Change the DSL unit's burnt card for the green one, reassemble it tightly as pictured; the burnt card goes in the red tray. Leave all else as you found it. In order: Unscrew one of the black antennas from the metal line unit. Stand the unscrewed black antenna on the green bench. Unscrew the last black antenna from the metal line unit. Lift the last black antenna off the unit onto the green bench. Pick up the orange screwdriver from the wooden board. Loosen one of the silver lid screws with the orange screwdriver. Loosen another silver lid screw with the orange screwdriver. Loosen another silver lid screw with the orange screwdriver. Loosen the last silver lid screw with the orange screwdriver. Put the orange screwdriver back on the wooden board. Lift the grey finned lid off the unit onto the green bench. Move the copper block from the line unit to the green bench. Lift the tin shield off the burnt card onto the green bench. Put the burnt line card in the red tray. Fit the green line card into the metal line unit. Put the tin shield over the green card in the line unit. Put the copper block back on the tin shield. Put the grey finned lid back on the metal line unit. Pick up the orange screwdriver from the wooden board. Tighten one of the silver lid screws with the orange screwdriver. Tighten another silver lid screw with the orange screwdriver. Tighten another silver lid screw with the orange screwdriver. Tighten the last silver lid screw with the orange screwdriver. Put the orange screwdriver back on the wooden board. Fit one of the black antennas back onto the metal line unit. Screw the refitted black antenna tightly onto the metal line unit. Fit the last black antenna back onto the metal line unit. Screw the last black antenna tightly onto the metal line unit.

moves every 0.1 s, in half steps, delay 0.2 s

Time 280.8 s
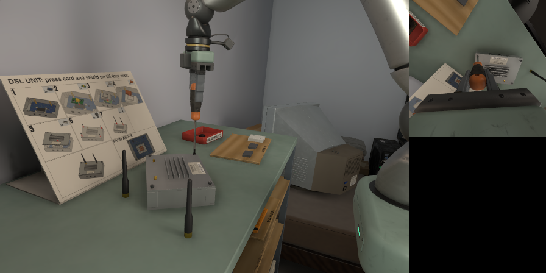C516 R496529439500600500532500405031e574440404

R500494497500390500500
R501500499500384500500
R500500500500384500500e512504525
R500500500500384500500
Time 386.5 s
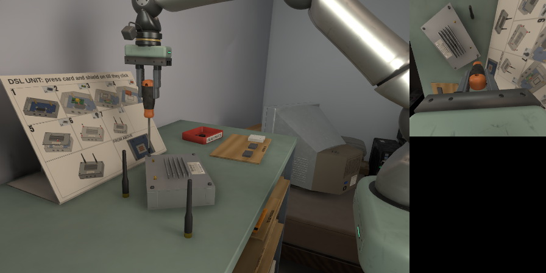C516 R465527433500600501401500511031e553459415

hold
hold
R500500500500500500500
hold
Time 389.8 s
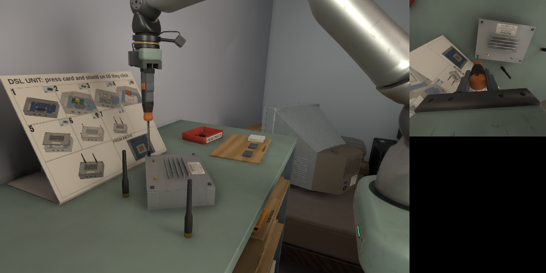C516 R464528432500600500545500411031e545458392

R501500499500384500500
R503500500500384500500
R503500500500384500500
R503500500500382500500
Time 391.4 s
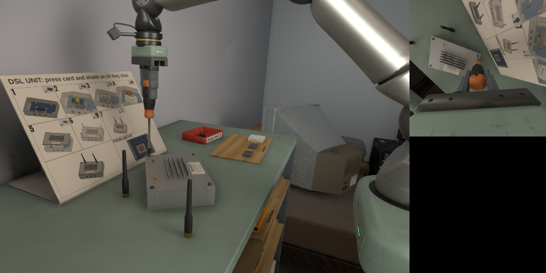C516 R465527433500600500429500571031e552457410

R497500500501382501500
R500500500500392500500
R499500501500432500500
R500500500500476500500
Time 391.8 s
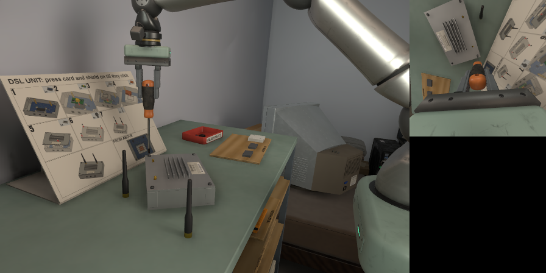C516 R465527433500600500401500488031e553459415

hold
R500500500
R500502500
R500510500
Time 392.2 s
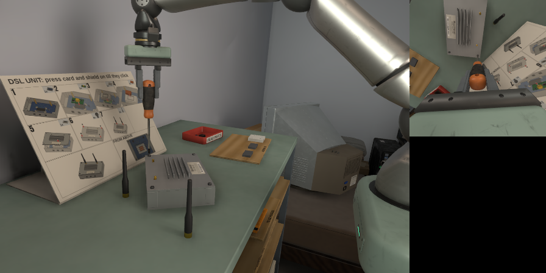C516 R465527433500600500409500459031e554460417

R500516500500508500500
R500512500500548500500
R503506500500592500500
R501506499500610500500
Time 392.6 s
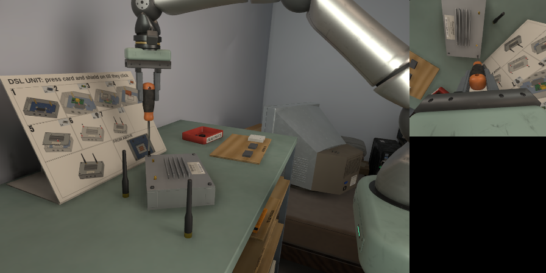C516 R465529433500600500408500461031e553460417

R501506499500614500500
R500506497501616499500e495496483
R500506497500616500500
R501506499500616500500
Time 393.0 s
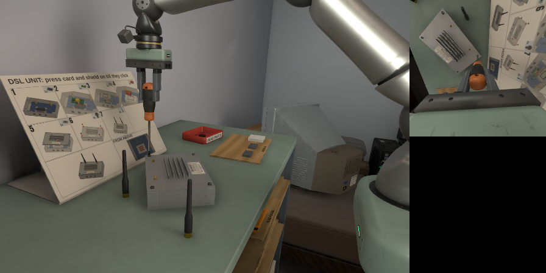C516 R465529433500600500407500536031e553458412

R500506497500616500500
R500506497500616500500
R499506499500614500500
R497506497500614500500
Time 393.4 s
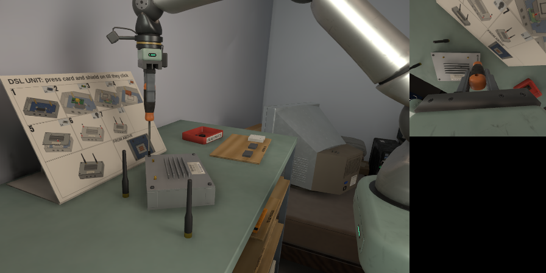C516 R466529432500600500468500595031e552457408

R497506497500616500500
R497506497500618500500
R497506497500618500500
R496506498500618500500
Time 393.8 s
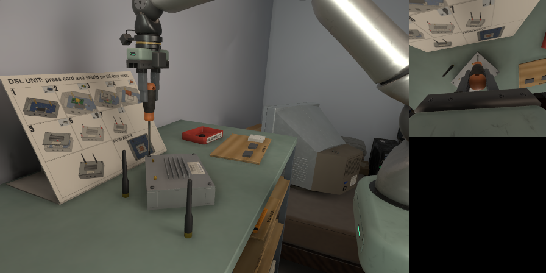C516 R465529432500600500560500580031e550456403

R497506500500612500500
R497506500500586500500
R500500500500496500500
hold
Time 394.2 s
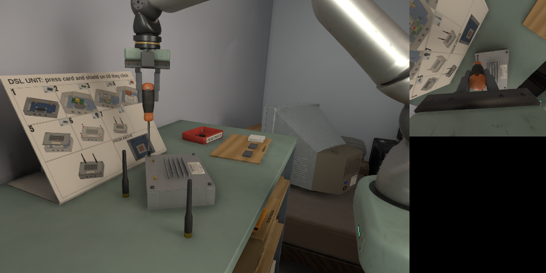C516 R465529432500600500599500511031e548457398

hold
hold
hold
R500494500500492500500
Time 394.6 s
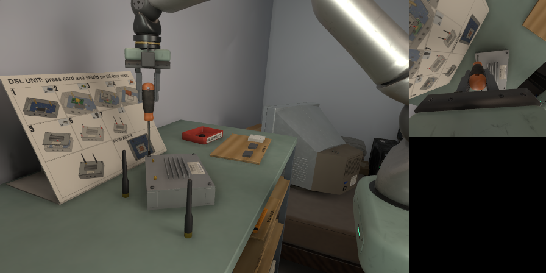C516 R465529432500600500598500520031e548457399

R500488500500488500500
R500490500500492500500
hold
hold
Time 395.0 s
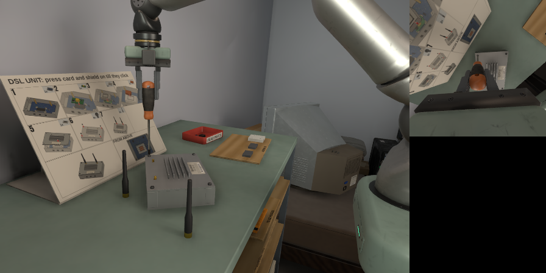C516 R465528432500600500597500525031e548456399

R509472510500494500500
R523446528500482500500
R551456559500450500500
R576484585500418500500
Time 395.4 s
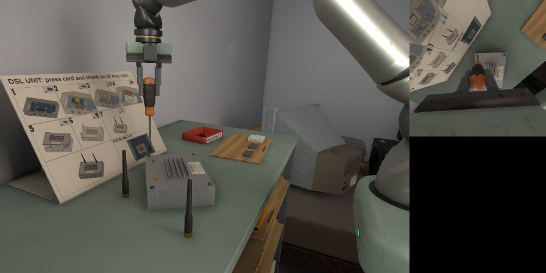C516 R466523433500600500596500530031e549456399

R588494601500404500500
R586496603499400499500
R571500603495402488500
R551502600492404477500
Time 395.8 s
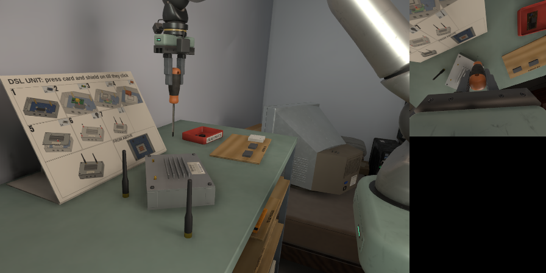C516 R483519453500600500561500579031e559450407

R532508588494406464500
R523512569500410456500
R523518549510412452500
R533522532517414454500
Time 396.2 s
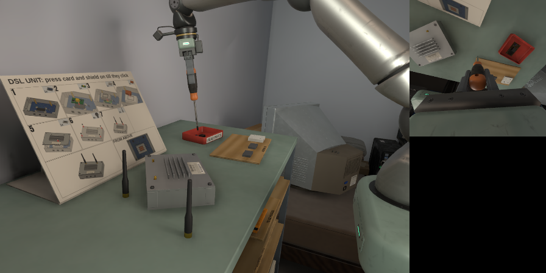C516 R493520473520598501493500600031e558459420

R547524516523418460500
R558526509525422466500
R569526507530428470500
R582530509532436476500
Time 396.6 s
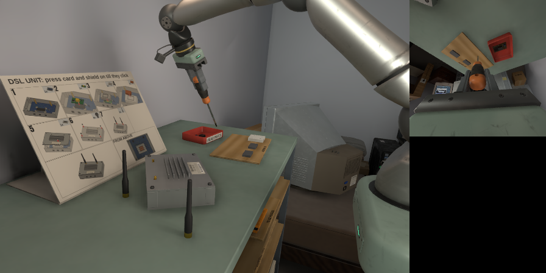C516 R502525480540585535435500576031e554460417

R587538512535444479500
R584558529543464476500
R573580541549484477500e457528501
R547598533539494483500
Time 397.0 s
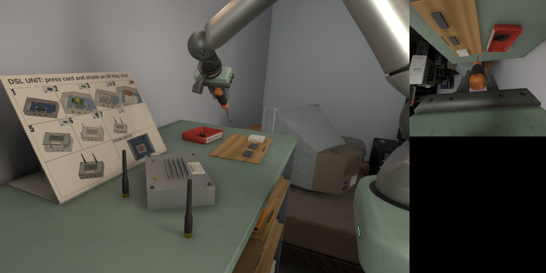C516 R520533484530564571408500540031e566445405

R525596518523498492500
R508566506511500498500
R503532500
R501510499
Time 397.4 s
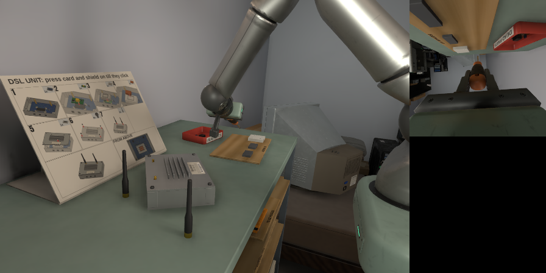C516 R529552490533541585407501536031e554454407

hold
hold
R500504497500500500507
R500526497
